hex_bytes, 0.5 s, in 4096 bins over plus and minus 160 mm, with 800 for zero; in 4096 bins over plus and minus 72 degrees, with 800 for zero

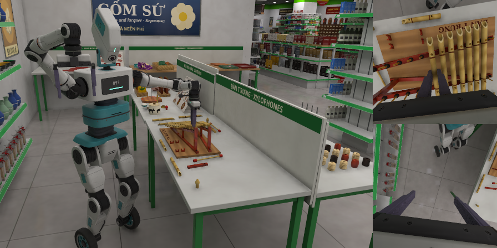R -462 292 1265, 0 100 0, 93 0 37, 128. L 57 619 1855, 1 100 0, -28 0 96, 17. Base. Camera 739, 1 31 95, 100 -2 0

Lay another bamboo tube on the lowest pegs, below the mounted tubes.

80080080080080080000080080075C800800800C05800800800
